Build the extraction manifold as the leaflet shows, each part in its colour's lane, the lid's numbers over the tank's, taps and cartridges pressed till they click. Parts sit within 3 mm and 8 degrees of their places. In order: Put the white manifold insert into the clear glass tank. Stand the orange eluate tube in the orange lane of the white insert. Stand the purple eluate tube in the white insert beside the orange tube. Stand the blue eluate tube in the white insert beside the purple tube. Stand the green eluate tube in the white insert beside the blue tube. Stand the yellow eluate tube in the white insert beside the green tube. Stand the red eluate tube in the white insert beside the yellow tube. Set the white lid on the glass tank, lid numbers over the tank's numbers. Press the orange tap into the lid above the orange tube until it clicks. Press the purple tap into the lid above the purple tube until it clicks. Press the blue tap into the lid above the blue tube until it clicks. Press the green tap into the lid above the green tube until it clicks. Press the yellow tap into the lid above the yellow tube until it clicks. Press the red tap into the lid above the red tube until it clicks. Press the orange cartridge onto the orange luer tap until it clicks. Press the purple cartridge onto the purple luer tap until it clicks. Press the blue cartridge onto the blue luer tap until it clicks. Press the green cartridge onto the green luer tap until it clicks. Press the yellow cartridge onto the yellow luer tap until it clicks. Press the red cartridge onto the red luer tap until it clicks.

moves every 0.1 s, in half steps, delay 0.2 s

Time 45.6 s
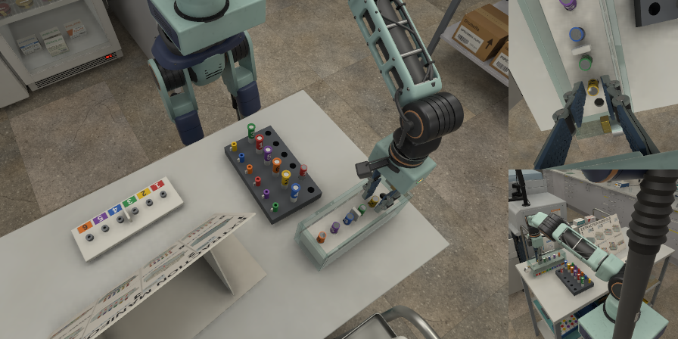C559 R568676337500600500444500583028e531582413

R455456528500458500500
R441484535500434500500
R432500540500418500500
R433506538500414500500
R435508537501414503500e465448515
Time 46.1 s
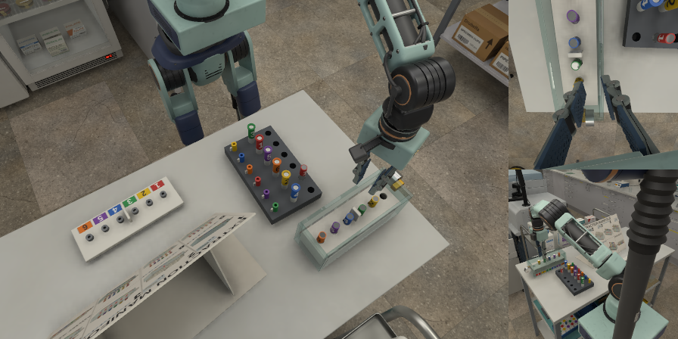C559 R559663342501600499421501562028e527565420

R435508537501414503500e464454512
R433508538500414500500
R428506538500416500500
R436510535501430503500
R458516525501456503500
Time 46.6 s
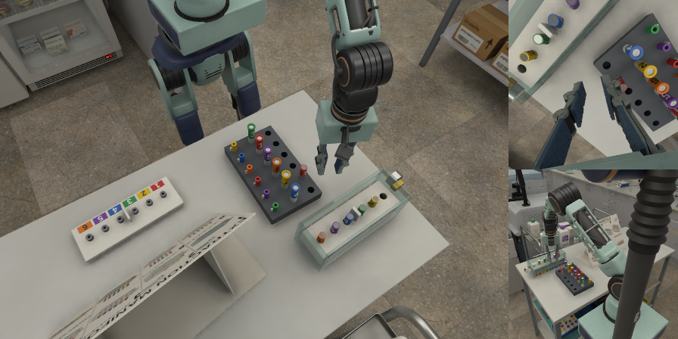C559 R541666352501600499401501485028e515549424

R478516514502478501500
R491508505
hold
hold
hold
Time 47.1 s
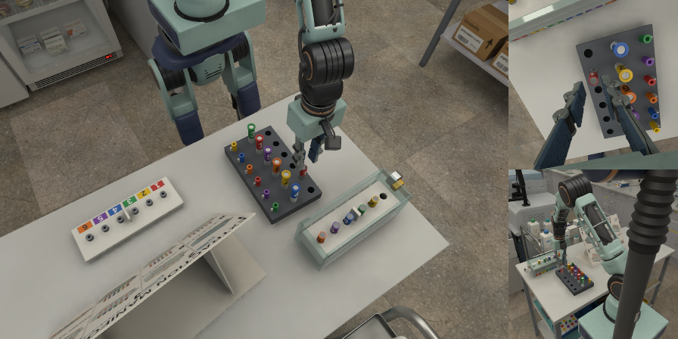C559 R530669358501600500414501449028e508544424

R500520500499500502500
R500540500
R502548501
R500542500500500500484
R498524499
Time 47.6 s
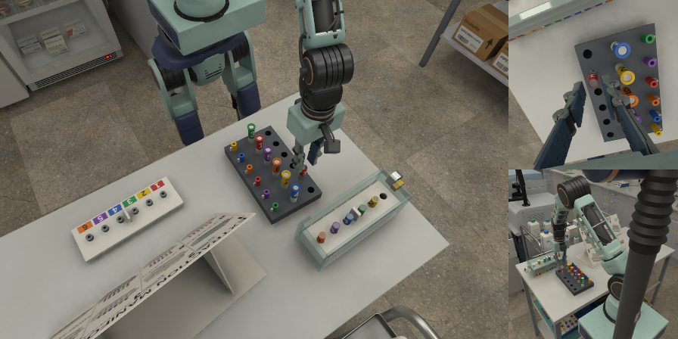C559 R530674358500600500414500449028e511547422

R501506498
R500500500
R500496500
R500476500
R503450499500502500496
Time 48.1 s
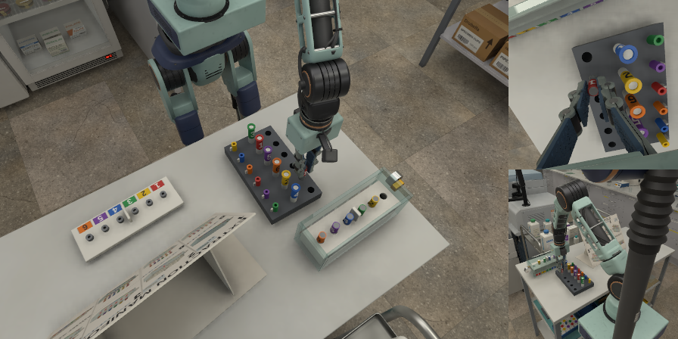C559 R530679358500600500414500449015e511548420

R515430496500508500500
R531422490500520500500
R555436481499544502500
R572456475500566500500
R579470474500578500500e555540505
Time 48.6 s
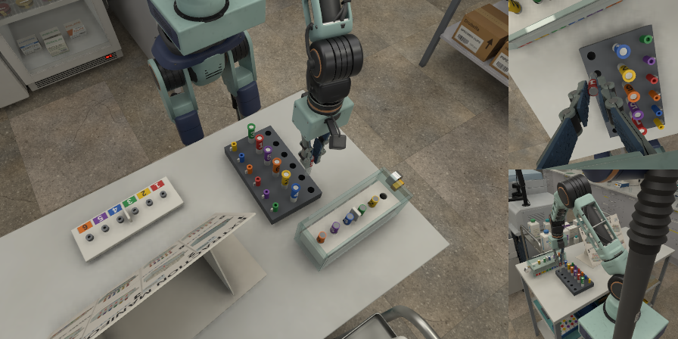C559 R535662356500600499408500460014e511544426

R575476474500578500500
R572476475500578500500
R571476475499580497500
R573476474499580497500
R575476474498578499500
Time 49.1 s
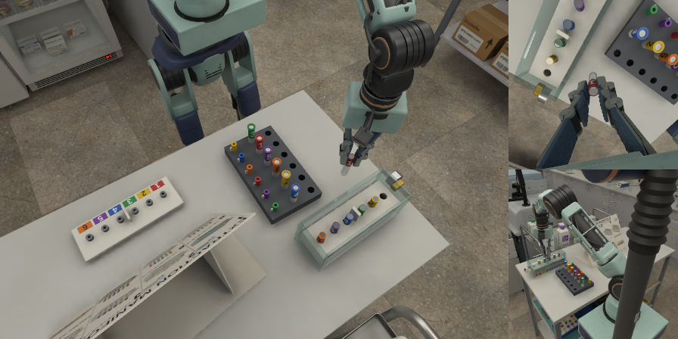C559 R554655350499600500403499523014e522554426

R572480475498570499500
R565488477499560497500
R542508484499534497500
R519524491501512498500
R508520497
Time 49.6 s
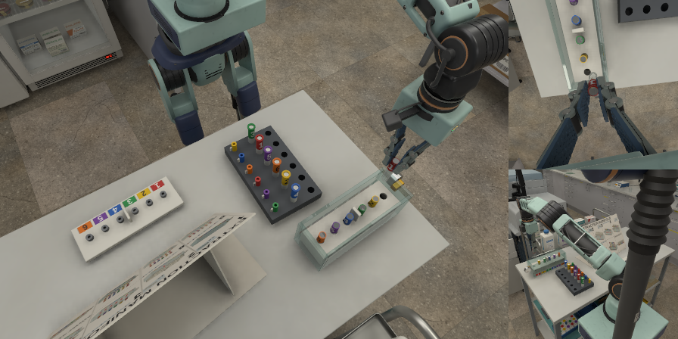C559 R575649343499600500442500581014e531572419

hold
R500500500498500499500
hold
hold
R500528500
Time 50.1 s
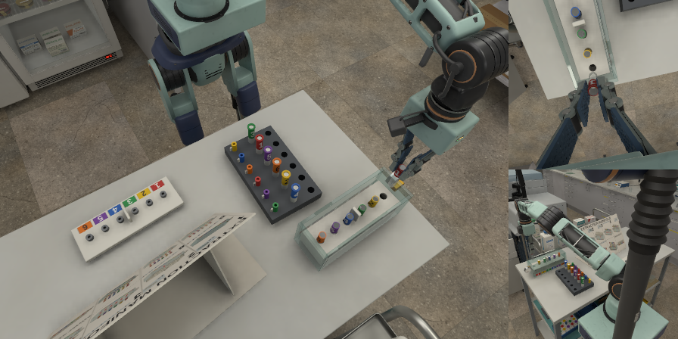C559 R576653342500600500444500583014e531573418

R500556500
R501564498
R499554497
R498556499
R500560500
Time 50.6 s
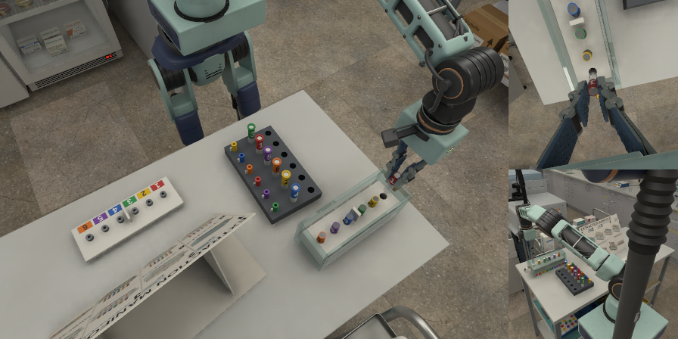C559 R576662342500600500444500583014e532576417

R500552500
R500540500
R500520500
hold
hold
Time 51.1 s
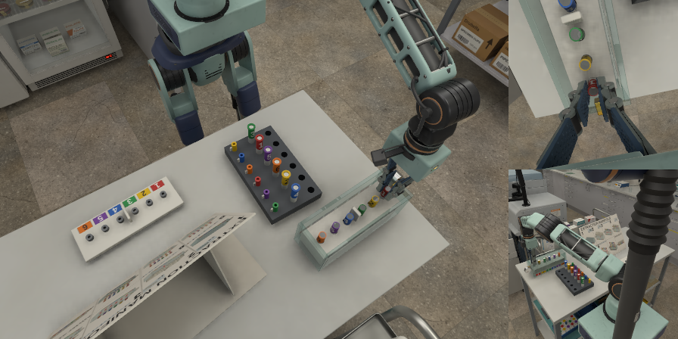C559 R576676342500600499444501583014e534582416

R500500500500500500513
hold
hold
hold
R500486500
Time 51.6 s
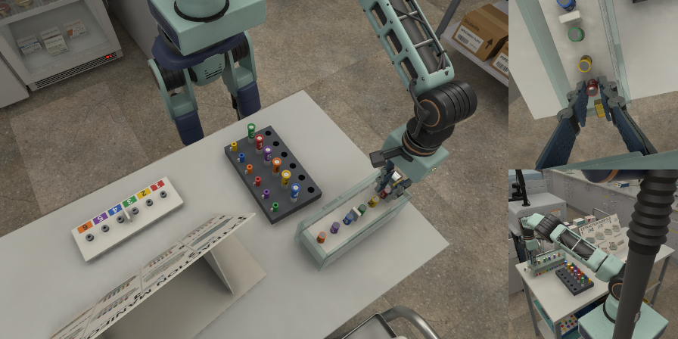C559 R576677342500600499444501583025e534582416

R500460500e501488507
R489440500499498502504
R472436498499494502500
R443454496499488502500
R415482495499482502500
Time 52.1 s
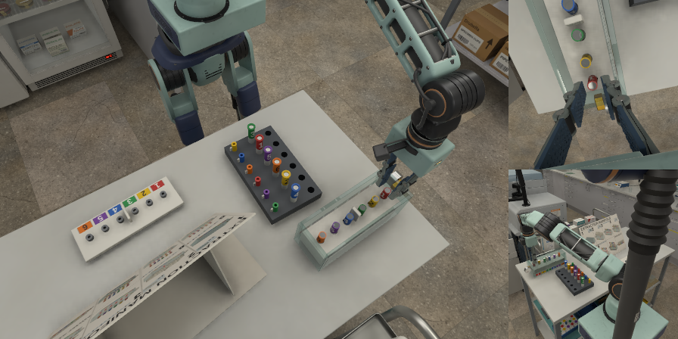C559 R574667342500600499443501582029e533576419

R399502494498476504500
R396510493498472504500
R393510494498470505500
R390510492498468505500
R391510493496466505500
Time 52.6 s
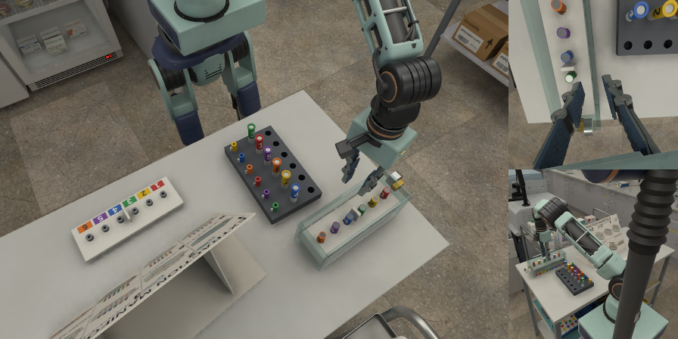C559 R553664341498600497429501570032e527563421

R393510494496466505500
R393510494496464505500
R394510492494462504500e456468491
R393510494495460502500e452470489
R395508495495462502500e444472484
